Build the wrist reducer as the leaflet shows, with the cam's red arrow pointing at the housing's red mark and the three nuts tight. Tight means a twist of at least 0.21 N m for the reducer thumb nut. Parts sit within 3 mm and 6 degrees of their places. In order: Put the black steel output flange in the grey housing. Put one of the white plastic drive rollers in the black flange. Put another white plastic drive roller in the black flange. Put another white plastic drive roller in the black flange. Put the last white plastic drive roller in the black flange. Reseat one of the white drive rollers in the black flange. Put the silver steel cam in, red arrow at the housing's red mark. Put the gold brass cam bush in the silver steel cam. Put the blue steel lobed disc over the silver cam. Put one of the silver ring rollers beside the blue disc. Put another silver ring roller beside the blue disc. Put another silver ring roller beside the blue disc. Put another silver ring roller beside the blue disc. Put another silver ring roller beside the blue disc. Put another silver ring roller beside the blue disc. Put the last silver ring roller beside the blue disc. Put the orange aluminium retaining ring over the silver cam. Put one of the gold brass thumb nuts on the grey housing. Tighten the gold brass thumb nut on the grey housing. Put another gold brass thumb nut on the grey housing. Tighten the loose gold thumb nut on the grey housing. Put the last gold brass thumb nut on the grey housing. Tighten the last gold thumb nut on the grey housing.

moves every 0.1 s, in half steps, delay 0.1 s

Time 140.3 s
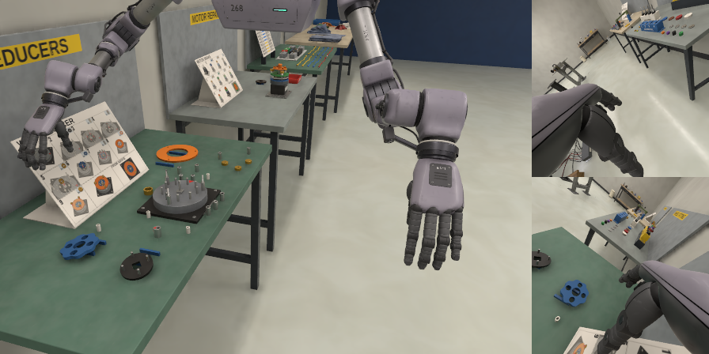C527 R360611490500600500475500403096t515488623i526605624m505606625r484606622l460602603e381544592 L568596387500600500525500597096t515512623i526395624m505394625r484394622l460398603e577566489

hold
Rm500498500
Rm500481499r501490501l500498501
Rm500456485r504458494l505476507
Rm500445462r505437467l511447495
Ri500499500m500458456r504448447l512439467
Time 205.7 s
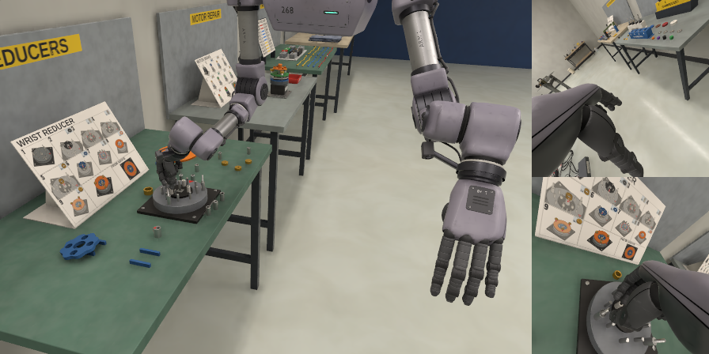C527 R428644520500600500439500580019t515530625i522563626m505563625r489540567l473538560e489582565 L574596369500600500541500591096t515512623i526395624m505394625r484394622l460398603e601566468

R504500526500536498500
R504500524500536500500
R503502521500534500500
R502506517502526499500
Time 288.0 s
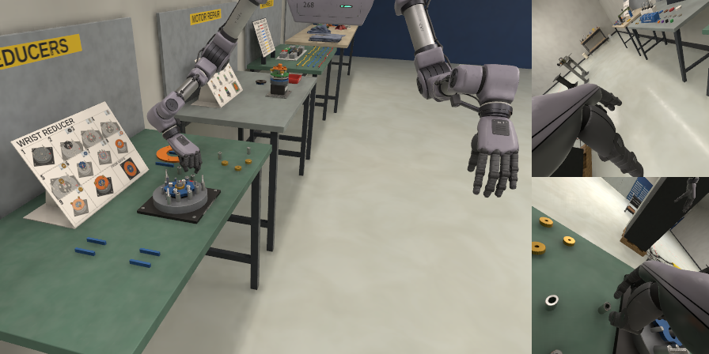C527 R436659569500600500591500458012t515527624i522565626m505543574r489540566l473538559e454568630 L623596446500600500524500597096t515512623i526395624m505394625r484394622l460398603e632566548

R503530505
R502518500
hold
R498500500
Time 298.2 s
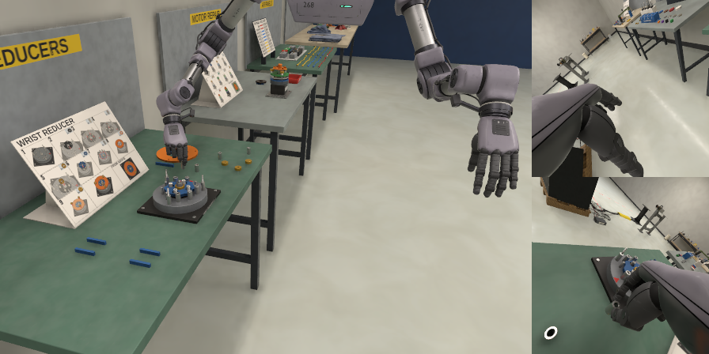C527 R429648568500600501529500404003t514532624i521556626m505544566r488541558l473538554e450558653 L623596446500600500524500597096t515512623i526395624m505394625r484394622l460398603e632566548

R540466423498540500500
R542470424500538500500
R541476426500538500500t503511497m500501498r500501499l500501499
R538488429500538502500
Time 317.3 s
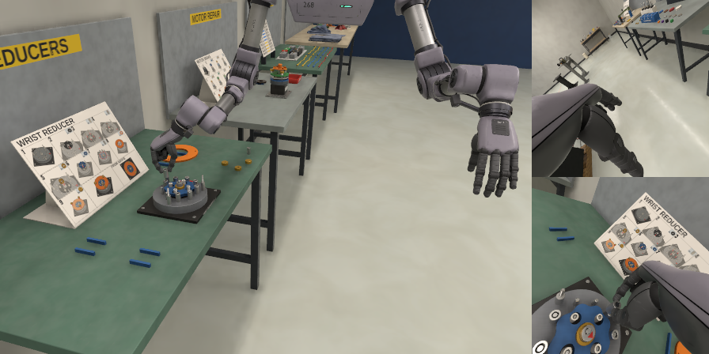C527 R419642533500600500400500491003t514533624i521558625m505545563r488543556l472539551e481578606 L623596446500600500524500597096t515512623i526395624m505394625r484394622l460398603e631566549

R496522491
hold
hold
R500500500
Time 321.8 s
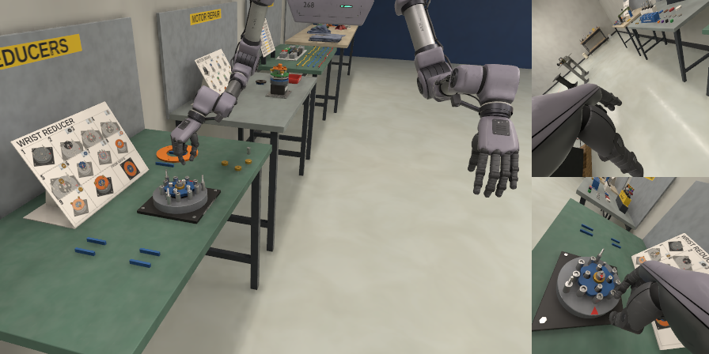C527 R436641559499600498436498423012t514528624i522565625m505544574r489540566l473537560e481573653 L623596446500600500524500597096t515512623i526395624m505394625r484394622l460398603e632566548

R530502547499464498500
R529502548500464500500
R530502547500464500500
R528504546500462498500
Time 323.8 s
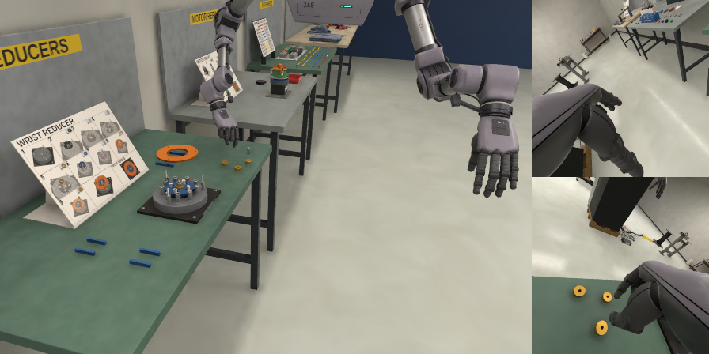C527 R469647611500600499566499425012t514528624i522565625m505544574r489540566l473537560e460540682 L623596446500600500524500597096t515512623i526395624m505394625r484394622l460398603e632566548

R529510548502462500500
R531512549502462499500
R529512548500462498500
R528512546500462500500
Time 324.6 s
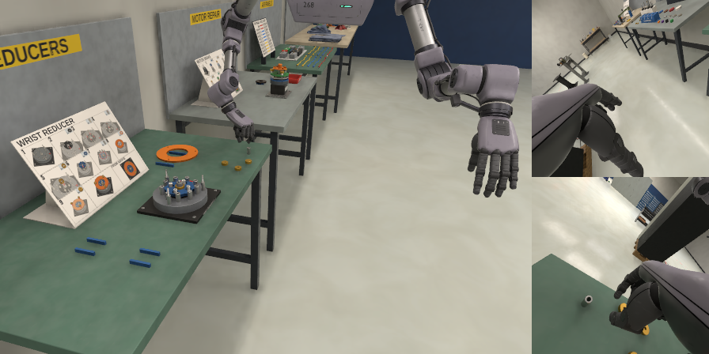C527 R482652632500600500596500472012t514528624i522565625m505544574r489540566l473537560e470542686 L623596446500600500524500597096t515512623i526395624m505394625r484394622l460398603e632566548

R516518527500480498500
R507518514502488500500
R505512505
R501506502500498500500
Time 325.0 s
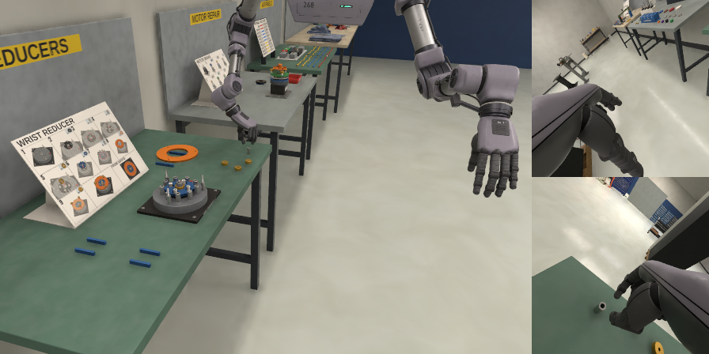C527 R485656636500600500599500483012t514528624i522565625m505544574r489540566l473537560e475546686 L623596446500600500524500597096t515512623i526395624m505394625r484394622l460398603e632566548

hold
hold
R502514509
R501528519
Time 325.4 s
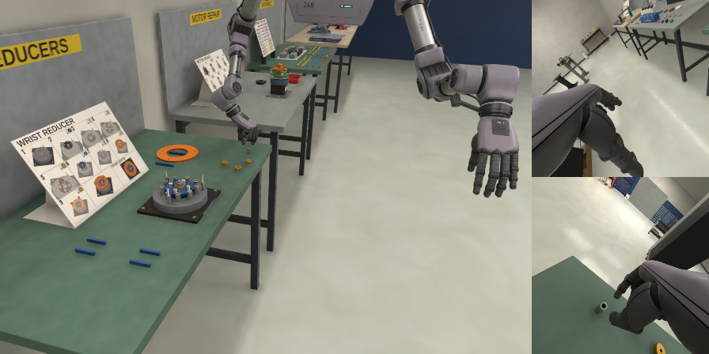C527 R485656636500600500599500483012t514528624i522565625m505544574r489540566l473537560e475546685 L623596446500600500524500597096t515512623i526395624m505394625r484394622l460398603e632566548

R502534517
R500530506
R500518500
R500506500
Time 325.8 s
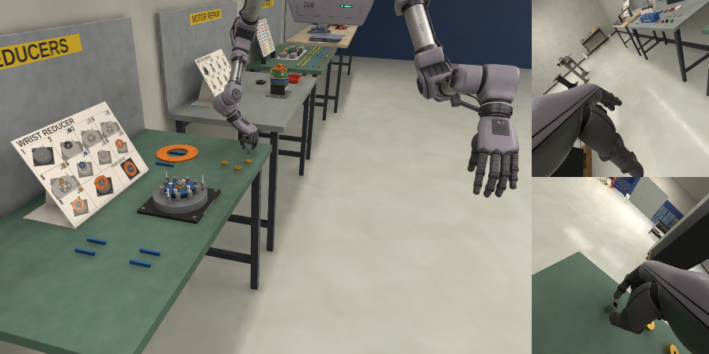C527 R485663638500600500599500483012t514528624i522565625m505544574r489540566l473537560e478550684 L623596446500600500524500597096t515512623i526395624m505394625r484394622l460398603e632566548

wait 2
Rt501501500i500499500
Rt501504500i500496500
hold
Rt500504500i500496500
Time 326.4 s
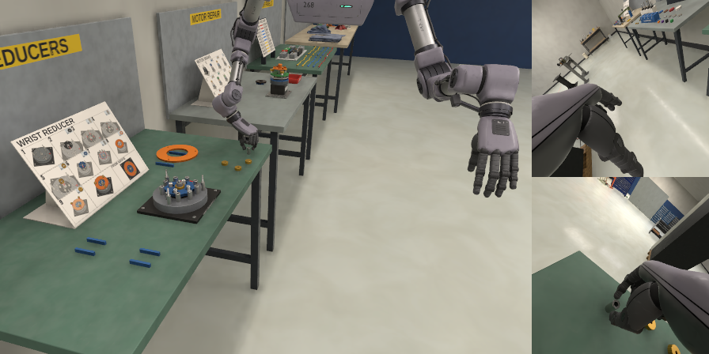C527 R485663639500600500599500483009t515530624i522563625m505544574r489540566l473537560e478550683 L623596446500600500524500597096t515512623i526395624m505394625r484394622l460398603e632566548

Rt500503500i500496500
Rt500503500i500496500
Rt500503500i500495500
Ri500497499
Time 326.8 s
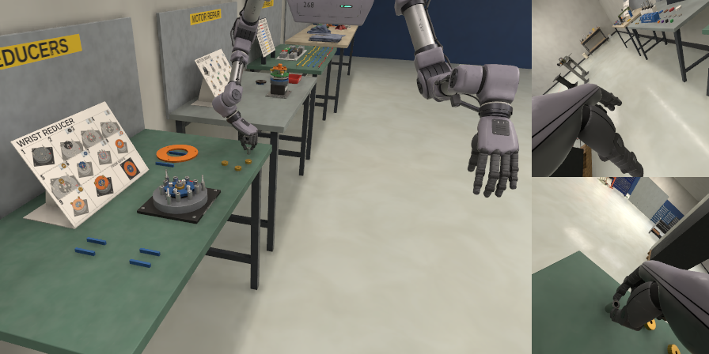C527 R485663639500600500599500483004t515532624i522559626m505544574r489540566l473537560e478550683 L623596446500600500524500597096t515512623i526395624m505394625r484394622l460398603e632566548

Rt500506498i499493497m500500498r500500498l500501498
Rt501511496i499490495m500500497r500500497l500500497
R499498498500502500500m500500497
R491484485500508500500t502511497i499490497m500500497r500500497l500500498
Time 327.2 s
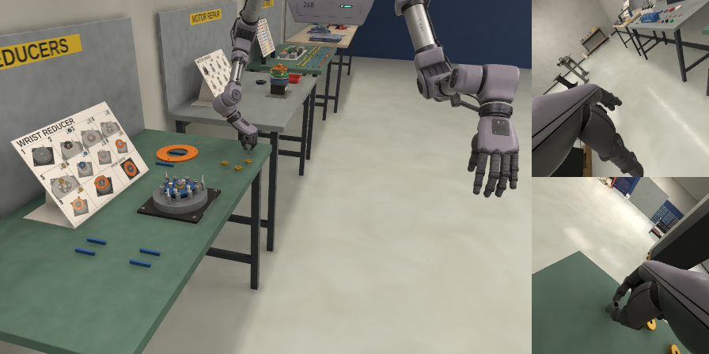C527 R485663639500600500599500483002t514534624i521558625m505544572r489540564l473538557e478550683 L623596446500600500524500597096t515512623i526395624m505394625r484394622l460398603e632566548

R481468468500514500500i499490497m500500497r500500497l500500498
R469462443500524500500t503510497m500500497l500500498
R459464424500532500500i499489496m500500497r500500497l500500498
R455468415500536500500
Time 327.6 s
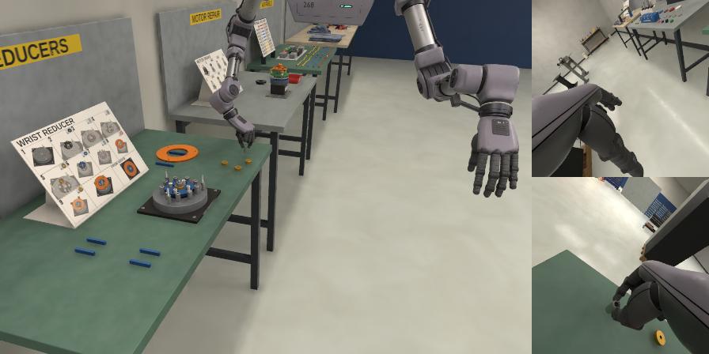C527 R480657629500600500595500469002t514534624i521558625m505544568r489540561l473537555e469546682 L623596446500600500524500597096t515512623i526395624m505394625r484394622l460398603e632566548

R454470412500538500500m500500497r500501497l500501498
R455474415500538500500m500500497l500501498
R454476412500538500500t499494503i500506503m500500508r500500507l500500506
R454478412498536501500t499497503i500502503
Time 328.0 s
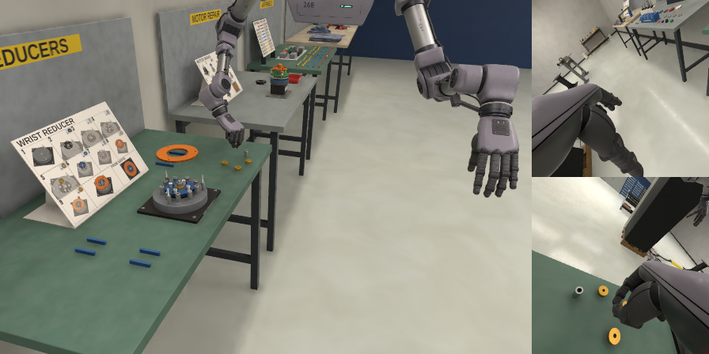C527 R471651613500600501585500447000t516540622i521551623m505544565r488541558l473538553e461546678 L623596446500600500524500597096t515512623i526395624m505394625r484394622l460398603e632566548

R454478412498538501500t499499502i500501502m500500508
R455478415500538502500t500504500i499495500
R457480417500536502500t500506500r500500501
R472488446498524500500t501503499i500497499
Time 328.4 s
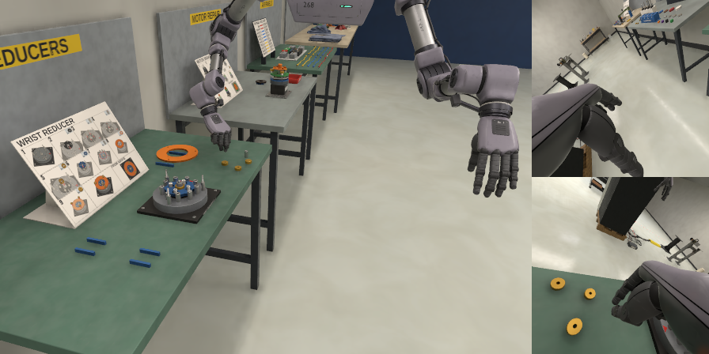C527 R461646593500600501566501425000t515538624i521553626m505543574r489540565l473538560e457549672 L623596446500600500524500597096t515512623i526395624m505394625r484394622l460398603e632566548

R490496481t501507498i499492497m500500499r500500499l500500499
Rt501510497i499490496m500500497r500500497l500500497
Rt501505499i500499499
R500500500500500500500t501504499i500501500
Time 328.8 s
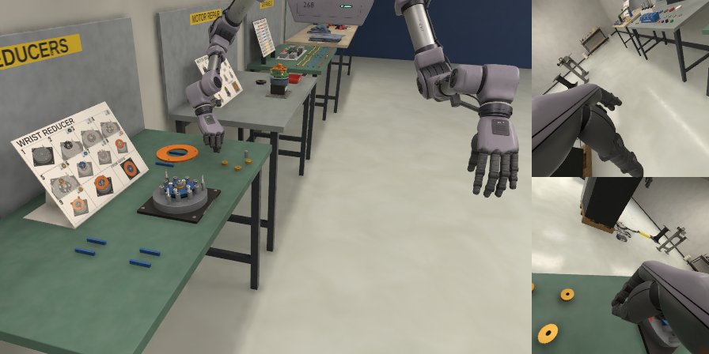C527 R457644586500600500558500418000t514539625i520547624m505544572r489540564l473538558e456551670 L623596446500600500524500597096t515512623i526395624m505394625r484394622l460398603e632566548

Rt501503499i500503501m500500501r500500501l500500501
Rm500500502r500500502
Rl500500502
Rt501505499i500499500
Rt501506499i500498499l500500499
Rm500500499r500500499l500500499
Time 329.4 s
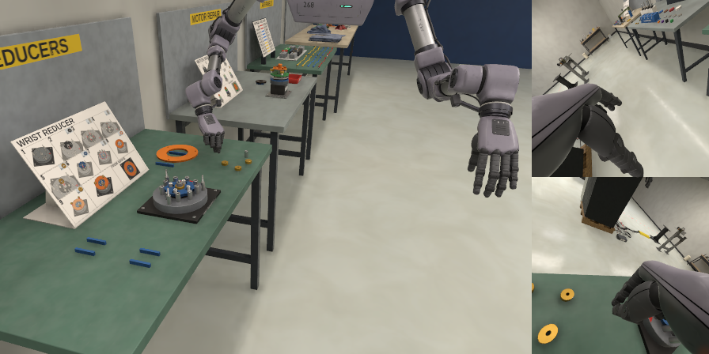C527 R457644586500600500558500418000t514540625i521550626m505543573r489540565l473538559e456551670 L623596446500600500524500597096t515512623i526395624m505394625r484394622l460398603e632566548

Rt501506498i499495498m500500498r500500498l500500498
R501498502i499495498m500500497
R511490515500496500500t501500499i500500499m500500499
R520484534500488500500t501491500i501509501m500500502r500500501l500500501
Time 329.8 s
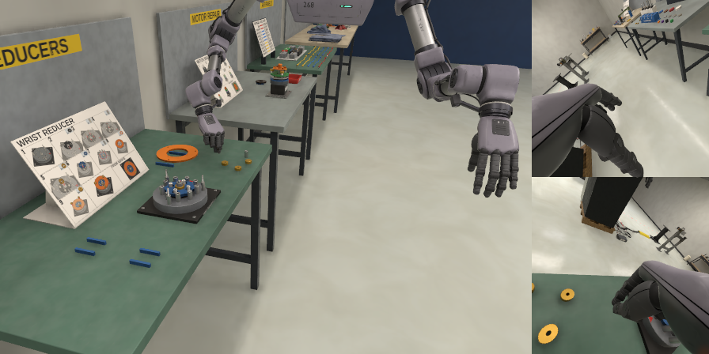C527 R458644587500600500558500419000t514542624i521551626m505544571r489540563l473538557e455549671 L623596446500600500524500597096t515512623i526395624m505394625r484394622l460398603e632566548

R533494558500482500500t501486500i501515500m500500503r500500503l500500503
R545508577500476500500t500487500m500500503
R553516585500474500500t500492500
R552520587500472500500
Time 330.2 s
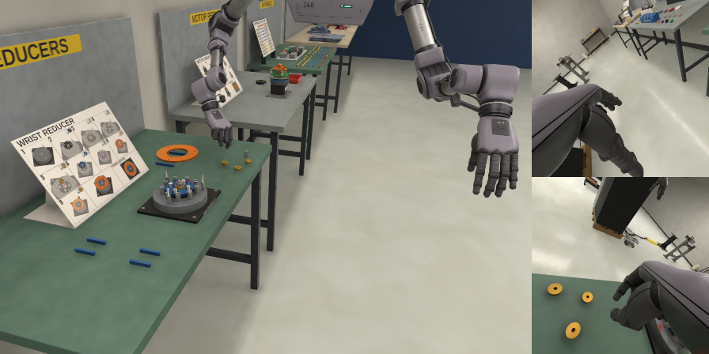C527 R466644601500600500570500428010t514529624i522564625m505543574r489540566l473538560e457542678 L623596446500600500524500597096t515512623i526395624m505394625r484394622l460398603e632566548

R550526582500474500500i500500501
R548530582500474498500i500499500
R547534578500476498500i500499500
R540534564500480500500
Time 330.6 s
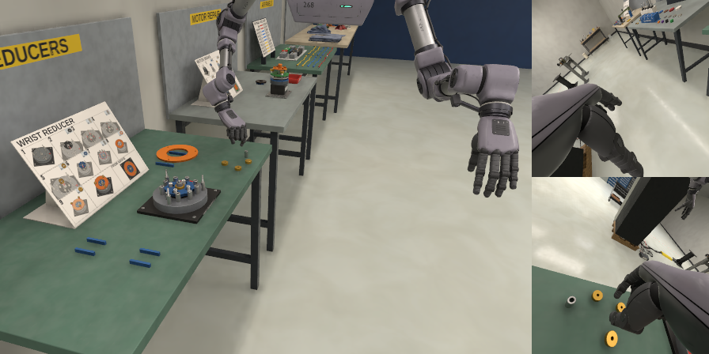C527 R476649617500600500581500442012t514527624i522566626m505543574r489540566l473538560e464541683 L623596446500600500524500597096t515512623i526395624m505394625r484394622l460398603e632566548

R526532544502486500500
R513526522
R503514505500498500500
hold
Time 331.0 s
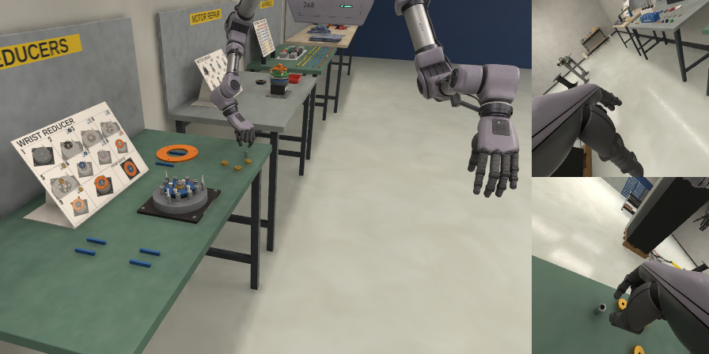C527 R482656627500600500587500450012t514527624i522565626m505543574r489540566l473538560e473545685 L623596446500600500524500597096t515512623i526395624m505394625r484394622l460398603e632566548

R498500500
hold
R500502500
R502516509
R504530516502500499500
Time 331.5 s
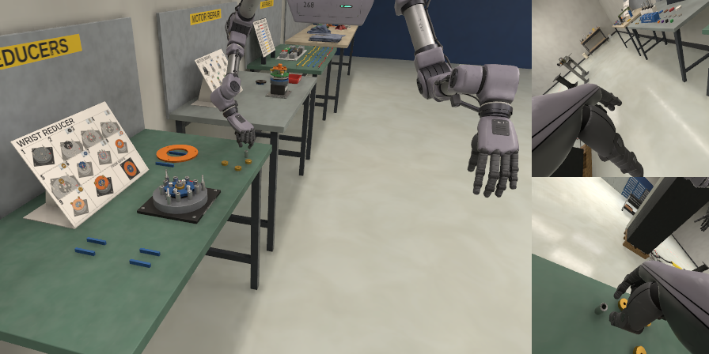C527 R482656627500600500587500451012t514527624i522565626m505543574r489540566l473538560e473546685 L623596446500600500524500597096t515512623i526395624m505394625r484394622l460398603e632566548

R503534511
R503530505
R500518502
hold
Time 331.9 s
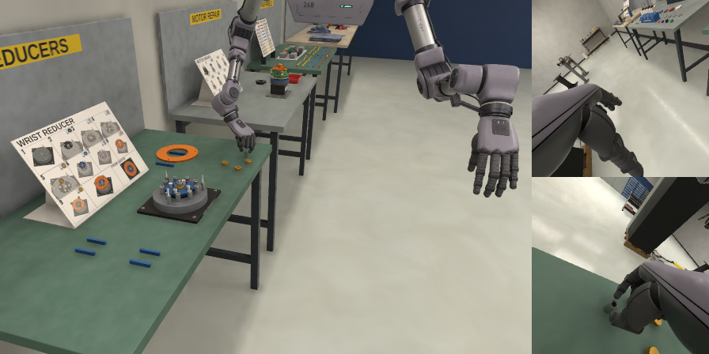C527 R482663629500600501587500451012t514527624i522565626m505543574r489540566l473538560e476549683 L623596446500600500524500597096t515512623i526395624m505394625r484394622l460398603e632566548

R500500500
hold
hold
hold
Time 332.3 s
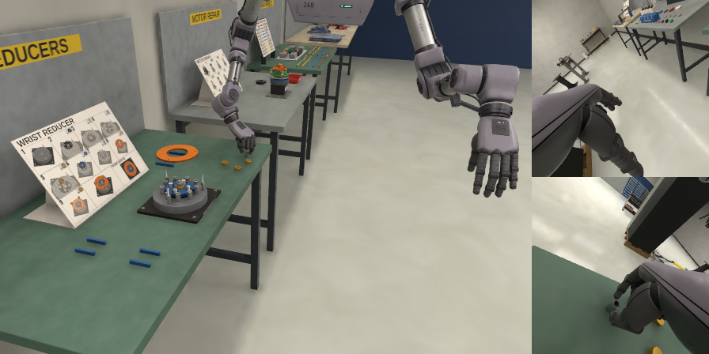C527 R482663629500600501587500451012t514527624i522565626m505543574r489540566l473538560e476550683 L623596446500600500524500597096t515512623i526395624m505394625r484394622l460398603e632566548

Rt501503500i500496500
Rt501504500i500495500
Rt500504500i499494500
Rt500504501i500494500
Ri500494500
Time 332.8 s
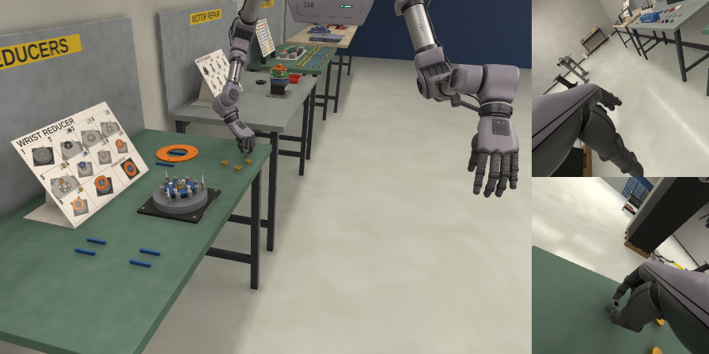C527 R482663629500600501587500451006t515531624i522560626m505543574r489540566l473538560e476550683 L623596446500600500524500597096t515512623i526395624m505394625r484394622l460398603e632566548

Rt500504500i500499499
Rt501504498i500495498
Rt501508497i499491497m500500497r500500498l500500498
Rt501511496i499487495r500500497
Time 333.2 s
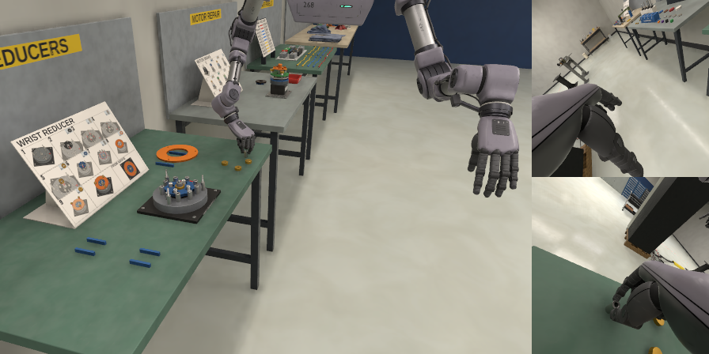C527 R482663629500600501587500451004t515532624i521558626m505543574r489540566l473538560e476550683 L623596446500600500524500597096t515512623i526395624m505394625r484394622l460398603e632566548

Rm500500497l500500497
R494490490500502500500t502512497m500500497r500500497
R485472476500508500500i499489496m500500497r500500497l500500498
R473462452500518500500m500500497l500500498
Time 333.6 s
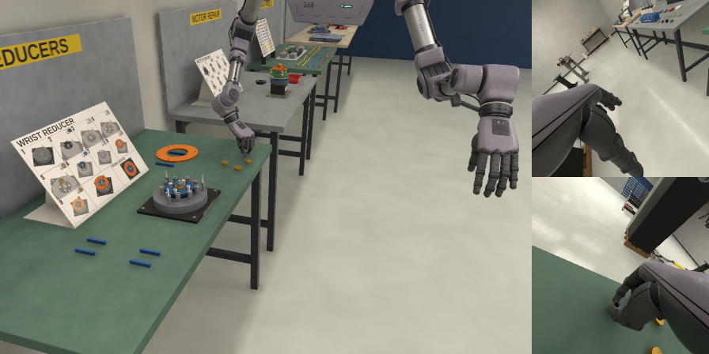C527 R482663629500600501587500450002t513533624i521556625m505544571r489540563l473538557e476550683 L623596446500600500524500597096t515512623i526395624m505394625r484394622l460398603e632566548

R460460428500528500500m500500497r500500497l500500498
R452462410500534500500
R449466407500534500500t503511497m500500497r500501497l500501498
R449470405498534501500
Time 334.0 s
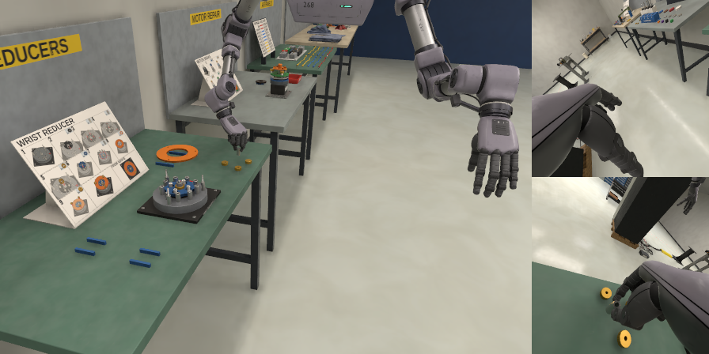C527 R474654614501600501576500435002t514533624i521557626m505544567r489540559l473538555e467547681 L623596446500600500524500597096t515512623i526395624m505394625r484394622l460398603e632566548

R449472407498536501500m500500497r500501498l500501498
R448472404500536500500
R448472404500536500500
R448474404500536502500m500501499r500501499l500501498
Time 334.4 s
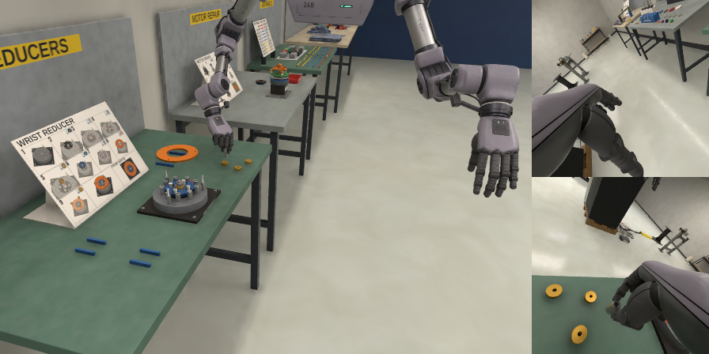C527 R461647591501600501553500415002t514533624i521557626m505544563r488541557l473539552e461552672 L623596446500600500524500597096t515512623i526395624m505394625r484394622l460398603e632566548

R449478407500536502500
R448478403500536502500
R449480405500536502500
R447482406500536502500
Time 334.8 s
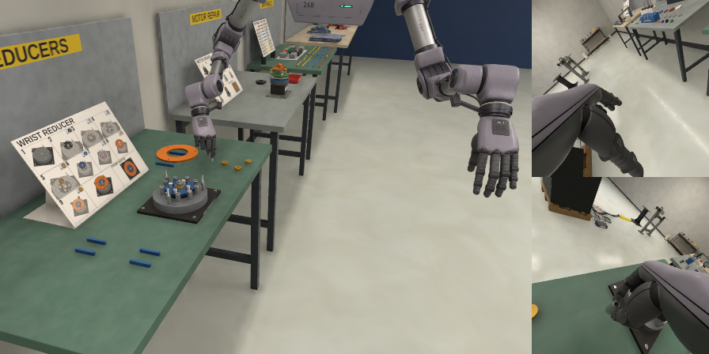C527 R450642570501600501529500404003t514533624i521557626m505545563r488542556l472540551e461561661 L623596446500600500524500597096t515512623i526395624m505394625r484394622l460398603e632566549

R448482403500536502500
R448486403500536502500
R449490405500536502500
R448494403500538502500
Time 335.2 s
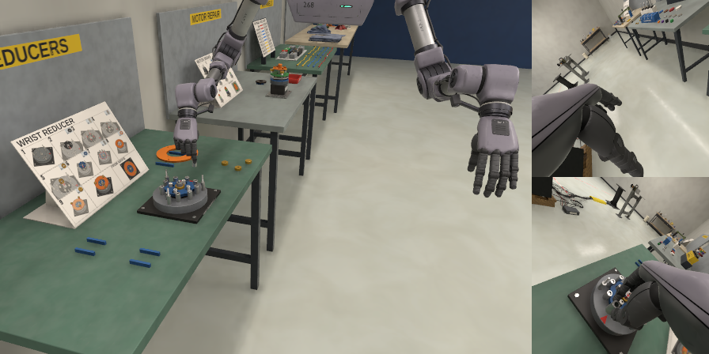C527 R440639551501600500505500400003t514533624i521557626m505545563r488542556l472540551e463568648 L623596446500600500524500597096t515512623i526395624m505394625r484394622l460398603e631566549

R448498403500538502500
R449508405500536502500
R453522414501532502500
R468532438501522502500t504511497r500501500
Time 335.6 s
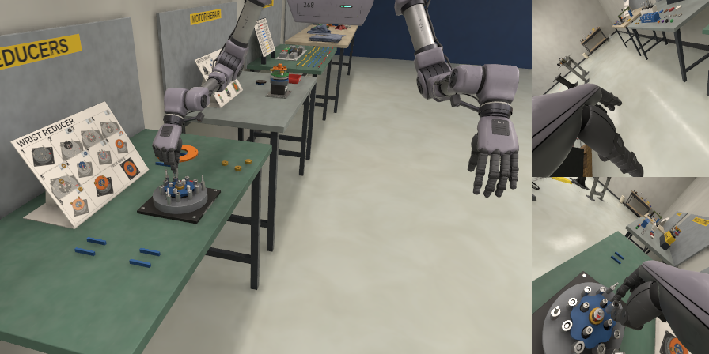C527 R428638530501600500477500403003t514533624i521557626m505545563r488542556l472540551e467575626 L623596446500600500524500597096t515512623i526395624m505394625r484394622l460398603e631566549

R485538468500512502500
R496532491
hold
hold
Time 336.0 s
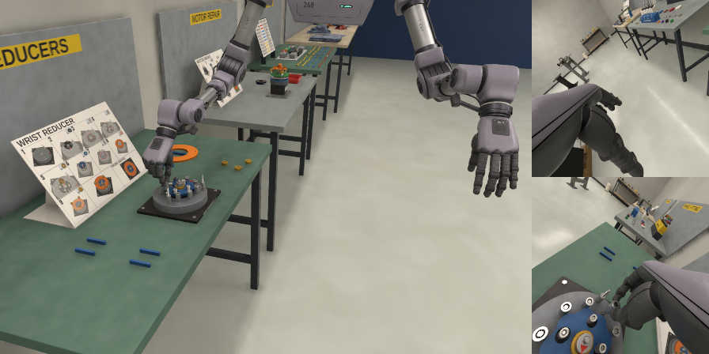C527 R423645522501600500467500406003t515533624i521557626m505545563r488543556l472540551e470576612 L623596446500600500524500597096t515512623i526395624m505394625r484394622l460398603e632566549

hold
hold
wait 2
R501502502
hold
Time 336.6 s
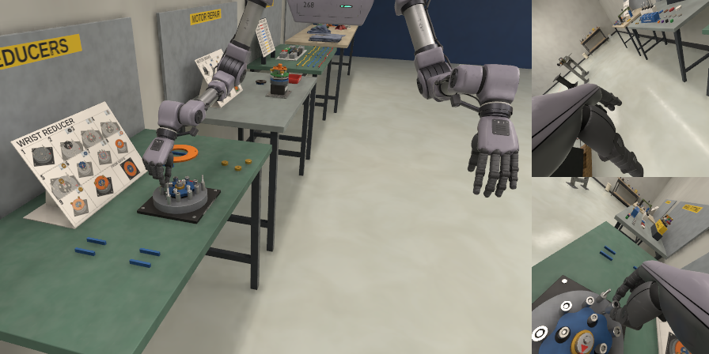C527 R423645522500600500467500406003t515533624i521557626m505545563r488543556l472540551e470576612 L623596446500600500524500597096t515512623i526395624m505394625r484394622l460398603e632566548

hold
hold
R498500500498500500500
R498504500494500499500
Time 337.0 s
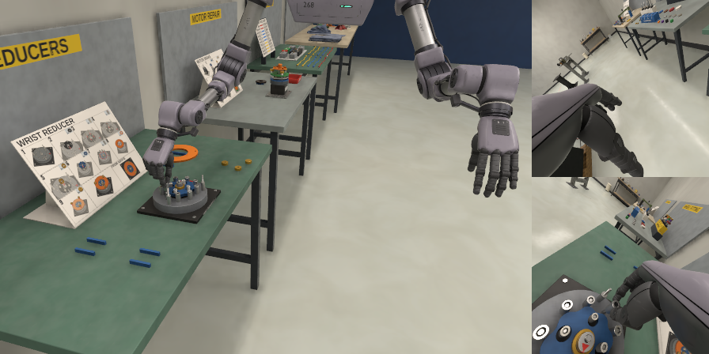C527 R424646522500600500467500406003t515533624i521557626m505545563r488543556l472540551e470576612 L623596446500600500524500597096t515512623i526395624m505394625r484394622l460398603e632566548

R498508500
R500512500496500499500t501512496
R501512502491500504500
R503510505484500508500
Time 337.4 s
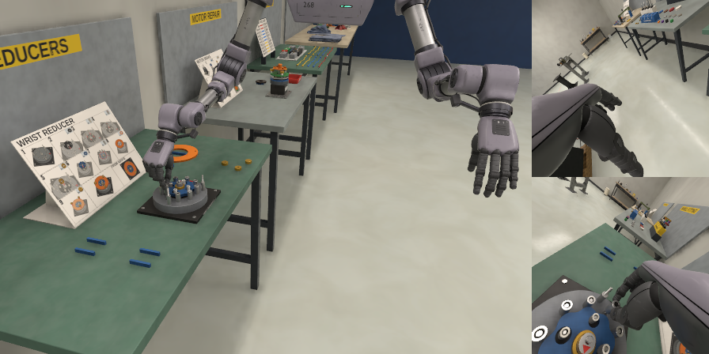C527 R423648522500600494467495406003t514533624i521557626m505545563r488543556l472540551e470576614 L623596446500600500524500597096t515512623i526395624m505394625r484394622l460398603e632566548

R503512503
R500514500500500500500
R497518495509500496500
R497524495514500493500
